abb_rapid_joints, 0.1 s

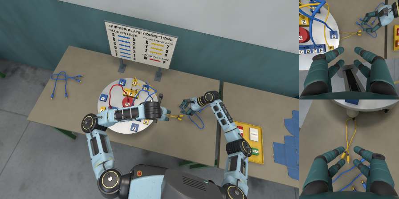R joints 61 30 -58 69 90 -84 19, 550 -103 908, -10 52 -85, 98 19 0, 20, tips 18 -18 131, 19 18 131, -19 18 131, -19 -18 131. L joints 74 35 -53 123 76 -103 160, 425 63 1094, 31 -24 -92, -17 -97 19, 23, tips 19 20 131, 19 -19 131, -19 -20 131, -19 20 131. Torso joints 706. Base. Camera 110 141 1939, 42 -1 -91, 13 -99 7
T_ROB_R: MoveAbsJ [60.7,29.6,-58.0,68.7,90.5,-84.1,19.4], vmax, fine, tool0;
T_ROB_R: g_MoveTo 20.2;
T_ROB_R: Set_thumb [18.3,-18.1,130.9];
T_ROB_R: Set_index [18.6,18.2,131.1];
T_ROB_R: Set_middle [-18.6,17.9,130.7];
T_ROB_R: Set_ring [-18.6,-17.9,130.9];
T_ROB_L: MoveAbsJ [73.7,34.9,-52.9,123.3,76.5,-103.5,160.4], vmax, fine, tool0;
T_ROB_L: g_MoveTo 23.0;
T_ROB_L: Set_thumb [18.7,19.8,130.9];
T_ROB_L: Set_index [18.6,-19.5,131.1];
T_ROB_L: Set_middle [-18.6,-20.0,130.8];
T_ROB_L: Set_ring [-18.6,19.6,131.1];
Set_torso [705.8];
Set_base [0.0,0.0,0.0];

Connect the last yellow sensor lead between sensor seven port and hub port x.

T_ROB_R: MoveAbsJ [57.9,27.7,-59.7,64.6,87.9,-81.5,14.4], vmax, fine, tool0;
T_ROB_R: g_MoveTo 20.3;
T_ROB_R: Set_thumb [18.3,-17.6,131.0];
T_ROB_R: Set_index [18.6,17.8,131.3];
T_ROB_R: Set_middle [-18.6,18.0,130.6];
T_ROB_R: Set_ring [-18.6,-17.2,131.0];
T_ROB_L: MoveAbsJ [70.7,34.1,-55.1,122.0,77.7,-103.7,160.7], vmax, fine, tool0;
T_ROB_L: g_MoveTo 23.6;
T_ROB_L: Set_index [18.6,-20.1,131.1];
T_ROB_L: Set_middle [-18.6,-20.1,130.8];
T_ROB_L: Set_ring [-18.6,19.7,131.1];
Set_base [-0.1,0.1,0.0];
